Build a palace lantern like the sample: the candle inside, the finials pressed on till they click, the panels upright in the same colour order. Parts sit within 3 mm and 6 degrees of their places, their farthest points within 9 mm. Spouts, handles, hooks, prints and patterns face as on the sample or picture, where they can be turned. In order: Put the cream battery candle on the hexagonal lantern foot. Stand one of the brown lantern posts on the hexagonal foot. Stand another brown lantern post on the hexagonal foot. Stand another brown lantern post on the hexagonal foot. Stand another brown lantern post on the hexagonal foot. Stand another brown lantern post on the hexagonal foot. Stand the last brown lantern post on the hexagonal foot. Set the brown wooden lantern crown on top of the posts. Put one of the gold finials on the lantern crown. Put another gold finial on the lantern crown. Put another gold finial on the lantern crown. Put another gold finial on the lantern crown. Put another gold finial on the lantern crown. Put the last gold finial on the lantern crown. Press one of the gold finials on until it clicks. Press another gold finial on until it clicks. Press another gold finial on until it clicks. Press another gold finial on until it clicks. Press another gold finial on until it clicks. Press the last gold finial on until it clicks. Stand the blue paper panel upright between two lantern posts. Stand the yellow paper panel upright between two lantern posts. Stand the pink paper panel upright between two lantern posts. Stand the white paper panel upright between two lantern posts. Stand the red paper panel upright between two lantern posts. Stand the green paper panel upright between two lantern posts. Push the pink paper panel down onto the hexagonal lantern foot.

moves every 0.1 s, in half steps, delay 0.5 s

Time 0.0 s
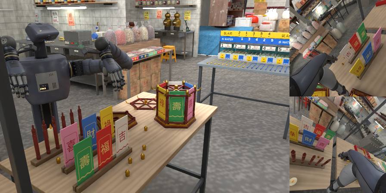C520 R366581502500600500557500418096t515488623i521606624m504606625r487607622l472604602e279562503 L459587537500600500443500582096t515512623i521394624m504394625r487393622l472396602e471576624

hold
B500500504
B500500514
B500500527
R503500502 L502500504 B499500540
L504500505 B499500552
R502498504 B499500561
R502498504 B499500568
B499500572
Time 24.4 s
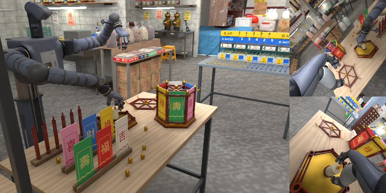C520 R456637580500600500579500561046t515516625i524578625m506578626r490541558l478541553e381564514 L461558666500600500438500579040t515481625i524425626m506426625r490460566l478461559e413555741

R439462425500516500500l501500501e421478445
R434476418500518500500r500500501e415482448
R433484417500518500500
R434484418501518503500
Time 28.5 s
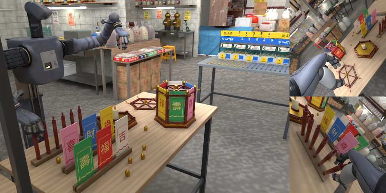C520 R380628483500600500599500488025t515527624i524567625m506568625r490540566l479540559e279564500 L461558666500600500438500579040t515481625i524425626m506426625r490460566l478461559e413555741

hold
hold
R500500500
Rt500504500i500496500m500495500
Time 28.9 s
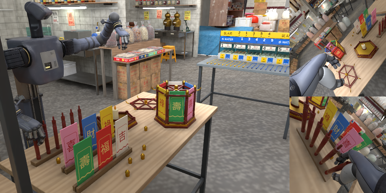C520 R380633482500600500599500488026t515527624i524567625m506568625r490540566l479539560e281563499 L461558666500600500438500579040t515481625i524425626m506426625r490460566l478461559e413555741

Rt500505500i500495500
Ri500495500m500494500
Rt500501500i500495500m500494500
Rt500499500i500495500m500494500
Ri500495500m500494500
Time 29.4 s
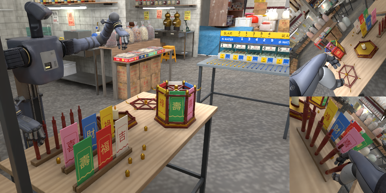C520 R380634483500600500599500488026t515526624i524567625m506568626r490540566l479539560e281563499 L461558666500600500438500579040t515481625i524425626m506426625r490460566l478461559e413555741

Ri500494500m500494500
Ri500494500m500499499
Ri500494500m500501499
Rt500506499i499499499m500497499
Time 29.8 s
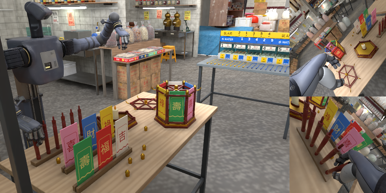C520 R380634483500600500599500488017t515530625i524562625m506561626r490540566l479539560e281563499 L461558666500600500438500579040t515481625i524425626m506426625r490460566l478461559e413555741

Rt501510498i499498498m500495498r500500497l501501498
Rt501508499i499500499m500495499l501500497
R500498500i499498499r500500497
R500482500r500500497l500500497
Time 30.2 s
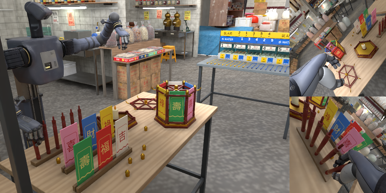C520 R380634483500600500599500488013t515528625i524556626m506556626r490540566l479539560e281563499 L461558666500600500438500579040t515481625i524425626m506426625r490460566l478461559e413555741

R500462500t500506498
R502440501
R503424502r500501498l500501499
R517412503
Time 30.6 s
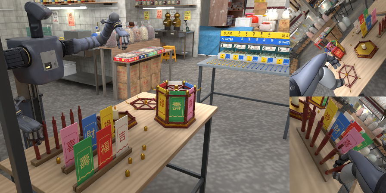C520 R380634483500600500599500488011t515529625i524555625m506556626r490540564l479539558e281563499 L461558666500600500438500579040t515481625i524425626m506426625r490460566l478461559e413555741

R535410507
R563436518
R587468530t499507498r500501499l500500499
R591488550t499508498m499495497l500501499
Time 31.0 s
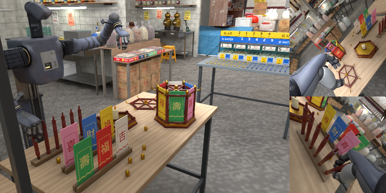C520 R380629483500600500599500488011t516529625i524555625m507556626r490540562l479539555e279564500 L461558666500600500438500579040t515481625i524425626m506426625r490460566l478461559e413555741

R584492567r500501498l500501498
R572492579500502500500
R566494585m500495498e579472483
R565494587500500500500e581466487
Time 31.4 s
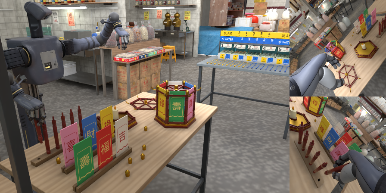C520 R388609485501600500599499488011t516529624i523555625m507556626r490541560l478540555e285562497 L461558666500600500438500579040t515481625i524425626m506426625r490460566l478461559e413555741

R566494585
R566494585
R565494587
R564494586r500501499
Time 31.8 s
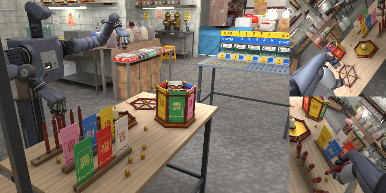C520 R406607498500600500599500488011t515529624i523555625m506555625r490542558l478541553e302556490 L461558666500600500438500579040t515481625i524425626m506426625r490460566l478461559e413555741

R565494584e602474520
R565494587e601476526
R566492585e600478535
R564494586
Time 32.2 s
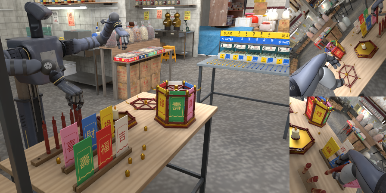C520 R421606517499600500599501488011t515529624i523555625m506555626r490542558l478541553e322550489 L461558666500600500438500579040t515481625i524425626m506426625r490460566l478461559e413555741

R564494586
R564494586
R566494585e588488563
R566494585
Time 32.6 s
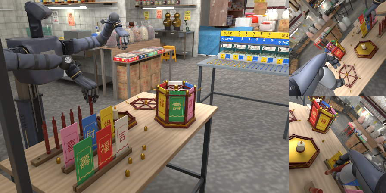C520 R433605534500600500599500488011t515529624i523555625m506555626r490543557l478541552e345545493 L461558666500600500438500579040t515481625i524425626m506426625r490460566l478461559e413555741

R565492587
R563494587
R561494586e565500579
R551494592e558500583
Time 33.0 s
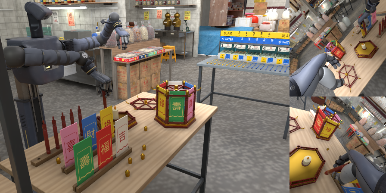C520 R449603555499600500599501488011t515529624i523555625m506555626r490543557l478541552e366543504 L461558666500600500438500579040t515481625i524425626m506426625r490460566l478461559e413555741

R539496597e550500582
R519516594t498508498i500498499m500494497e542508575
R503536583e532518560
R497562554e522532538
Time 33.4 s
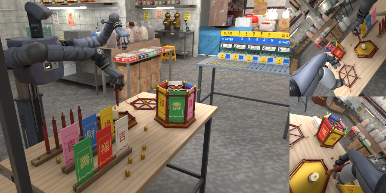C520 R464602575499600500599501488011t515529624i523555625m506555626r490543557l478541552e383542520 L461558666500600500438500579040t515481625i524425626m506426625r490460566l478461559e413555741

R497578526e515538522
R498570508
R499550502
R498528499
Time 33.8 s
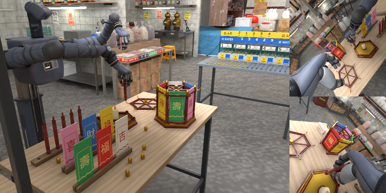C520 R472603596499600500599501488011t515529624i523555625m506555626r490543557l478541552e395543538 L461558666500600500438500579040t515481625i524425626m506426625r490460566l478461559e413555741

R498514499
R498506499
R500502500
hold
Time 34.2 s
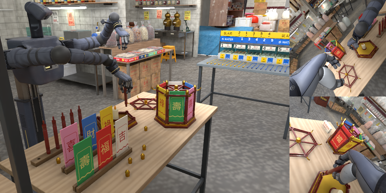C520 R471618604500600500599500488011t514529624i524554625m506555625r490543557l478541552e398550544 L461558666500600500438500579040t515481625i524425626m506426625r490460566l478461559e413555741

hold
R502504501499500502500
R506508501498500503500
R506512501498500503500
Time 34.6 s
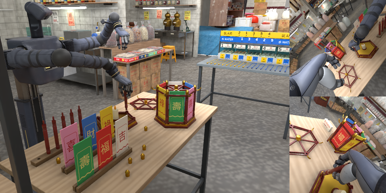C520 R471622603500600500599500488011t514529624i524554625m506555625r490543557l478541552e399553544 L461558666500600500438500579040t515481625i524425626m506426625r490460566l478461559e413555741

R502512501
R500512500
R500508500
R498506499t500508498i500499500
hold
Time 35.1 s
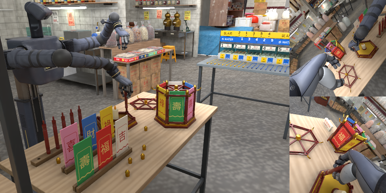C520 R472623604498600499599501488011t514529624i524554625m506555625r490543557l478541552e399553545 L461558666500600500438500579040t515481625i524425626m506426625r490460566l478461559e413555741

hold
R501512498
R501520498
R498524499
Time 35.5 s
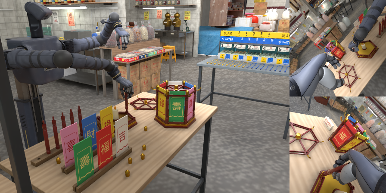C520 R472625604498600499599502488011t514529624i524554625m506555625r490543557l478541552e400555546 L461558666500600500438500579040t515481625i524425626m506426625r490460566l478461559e413555741

R498528499
R500526500
R500522500
hold
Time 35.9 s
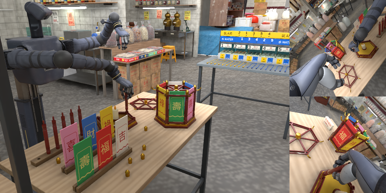C520 R473626604498600499599502488011t514529624i524554625m506555625r490543557l478541552e400555546 L461558666500600500438500579040t515481625i524425626m506426625r490460566l478461559e413555741

Rt501509499
hold
hold
Rt501507498m500497499
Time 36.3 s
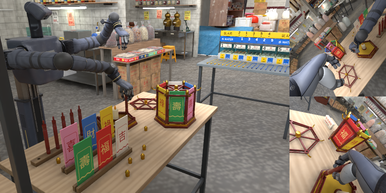C520 R473629604498600499599502487011t514528624i524554625m506554625r490543557l478541552e400558547 L461558666500600500438500579040t515481625i524425626m506426625r490460566l478461559e413555741

Rt500502499m500499500
Rt500499500i500501500m500501500
Rt500498500i500503500m500502500
Rt500497500i500504500m500504500
R497508501t500496500i500505500m500504500
R498494499t501490499i500515500m500515500r500499502l501498502
R498474499t501494499i500514500m500514500r500497504l500499504
R500444500t501499499r500497504
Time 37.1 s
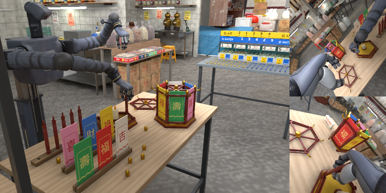C520 R473629604498600499599502487012t514527625i524554625m506555625r490543557l478541552e400558547 L461558666500600500438500579040t515481625i524425626m506426625r490460566l478461559e413555741

R500420500r500497504l500500502
R498410499t500502500r500500502l500500502
R498410499r500500502
R496410495r500500502l500500502
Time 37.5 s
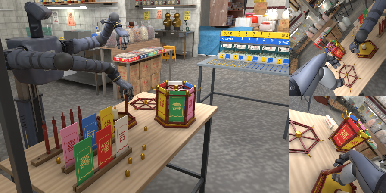C520 R472629604498600499599502488024t514522625i524561625m506561625r490543558l478541553e400558547 L461558666500600500438500579040t515481625i524425626m506426625r490460566l478461559e413555741

R489414487r500500502e484448484
R469436459r500501502l501499502
R447462432
R434484418
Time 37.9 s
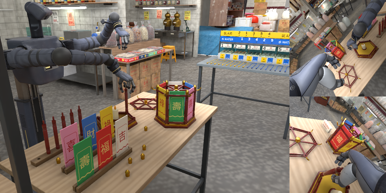C520 R472614604498600499599502487036t515521624i524572625m506572625r490539563l478540556e399550545 L461558666500600500438500579040t515481625i524425626m506426625r490460566l478461559e413555741

R432496414501500498500e439490409
R432502414e433492412
R434502415e428498417
R432500414e424504424
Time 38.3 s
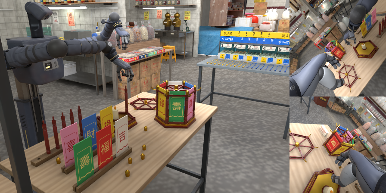C520 R471597601498600499599502488036t515521624i524572625m506572625r490539565l478540558e395540539 L461558666499600500438500579040t515481625i524425626m506426625r490460566l478461559e413555741

R432502414e418506429
R432502414e413506435
R432500414
R434500415
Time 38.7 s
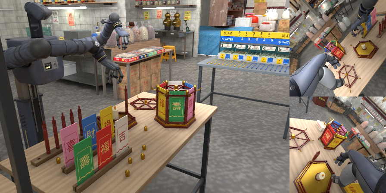C520 R455594581499600499599500487036t515521624i524572625m506572625r491540566l479539560e382538520 L461558666499600500438500579040t515481625i524425626m506426625r490460566l478461559e413555741

R433500417
R431500416500500500500
R432500414e385520470
R434500415
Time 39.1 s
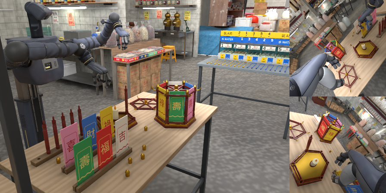C520 R440594562499600499599501487036t515521624i524572625m506572625r491540566l479539560e364539503 L461558666499600500438500579040t515481625i524425626m506426625r490460566l478461559e413555741

R434500415
R434500415
R434500415
R432500414500500500500
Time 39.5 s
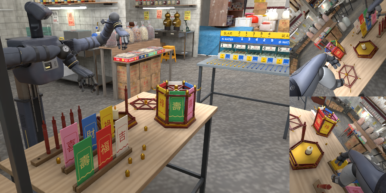C520 R425594543500600499599500487036t515521624i524572625m506572625r491540566l479539560e341544492 L461558666499600500438500579040t515481625i524425626m506426625r490460566l478461559e413555741

R432500414
R434500415
R434506418
R445526431
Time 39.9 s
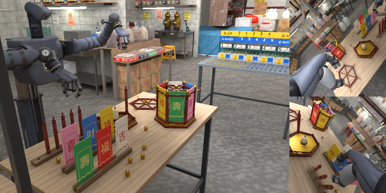C520 R411594524500600499599500488036t515521624i524572625m506572625r491540566l479539560e315550489 L461558666500600500438500579040t515481625i524425626m506426625r490460566l478461559e413555741

R458546448500500500500
R478550471
R494544490
R500530500
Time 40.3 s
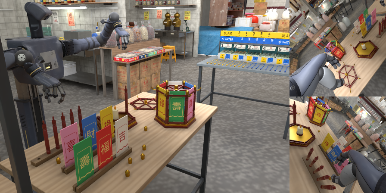C520 R396594505500600500599500488036t515521624i524572625m506572625r491540566l479539560e294558493 L461558666500600500438500579040t515481625i524425626m506426625r490460566l478461559e413555741

R501516503
R500506500
R500502500
hold
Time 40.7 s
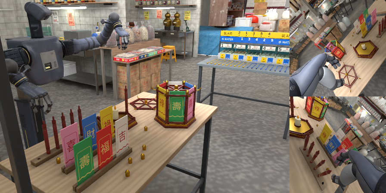C520 R386602494500600500599500487036t515521624i524572625m506572625r491540566l479539560e283562498 L461558666500600500438500579040t515481625i524425626m506426625r490460566l478461559e413555741

hold
R503514499t500503500i500497500m500497500
R505532499t500504500i500496500m500496500
R503550499i500496500
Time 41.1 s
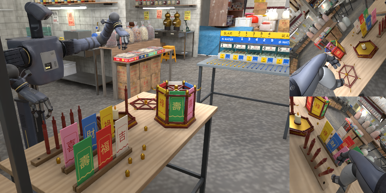C520 R386607494500600500599500488036t515521624i524572625m506572625r491540566l479539560e283562498 L461558666500600500438500579040t515481625i524425626m506426625r490460566l478461559e413555741

R500562500t500499500i500501500m500501500
R500568500t500504500i499499500m500499500r500500499l500500499
R500570500t500502500i500499500r499500500l500501500
R500560500i500499500m500499500l500501500
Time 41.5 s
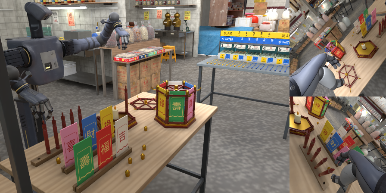C520 R387609493500600500599500487033t515522624i524571625m506571625r491540566l479539560e283562498 L461558666500600500438500579040t515481625i524425626m506426625r490460566l478461559e413555741

R500544500t501505499i500496499m500497499r500501498l500500498
R499532502t500501500i499500500m500500501r500500501l500499500
R497526501t500504500i500498500m500498500r500500499l500500499
R500518500t500497501i500502501m500501501r500500502l500500501
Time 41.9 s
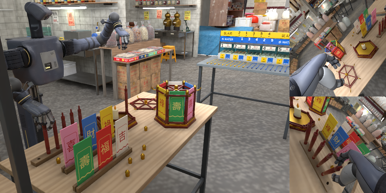C520 R387623493500600500599500488029t515525624i524569625m506569625r491540565l479539559e284561497 L461558666500600500438500579040t515481625i524425626m506426625r490460566l478461559e413555741

R501510498t500498500i500501500r500500501
R500504500t500498500i500501500
Rt500499500
hold
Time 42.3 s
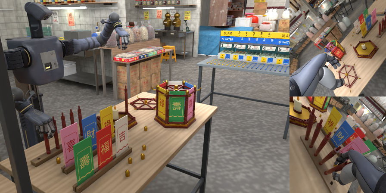C520 R387632494500600500599500488023t515528624i523566625m506567625r490540565l479539559e286561496 L461558666500600500438500579040t515481625i524425626m506426625r490460566l478461559e413555741

hold
Rt500503500i500497500m500495500
Rt500504500i500496500
Rt500504500m500494500
Rt500504500i500496500m500494500
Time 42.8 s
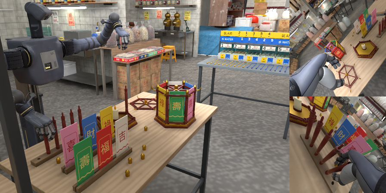C520 R387634493500600500599500488026t515526624i523567625m506567625r490540566l478539559e287561495 L461558666500600500438500579040t515481625i524425626m506426625r490460566l478461559e413555741

Rt500504500i500496500m500495500
Rt500499500i500496500m500494500
Rt500498500i500496500m500499499
Ri500496500
Ri500496500
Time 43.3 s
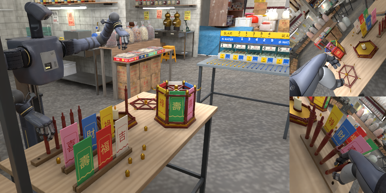C520 R387634493500600500599500487020t515529624i524564625m506563625r490540566l478539559e287561495 L461558666500600500438500579040t515481625i524425626m506426625r490460566l478461559e413555741

Ri500495500
Ri500495500
Rt500503500i500499500
Rt500508498i499499499m500498499r500500498l501500499
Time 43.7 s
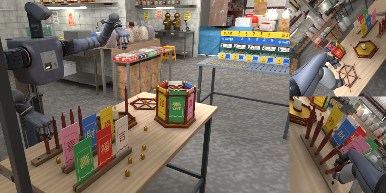C520 R387634493500600500599500487015t515529625i524560625m507558626r490540566l478539559e287561495 L461558666500600500438500579040t515481625i524425626m506426625r490460566l478461559e413555741

Rt500507498i499501499r500500497l501500498
R500498500t500506499i500498499m500498500l501500497
R500482500r500500497
R501460498t500506499i500497499m500497499l500501498
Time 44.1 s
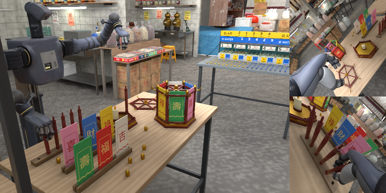C520 R387634493500600500599500487014t515528625i524555626m506558625r490540566l478539559e287561495 L461558666500600500438500579040t515481625i524425626m506426625r490460566l478461559e413555741

R501440498r500501498
R504424500r500501498l500501498
R518412501i499499500
R537410500
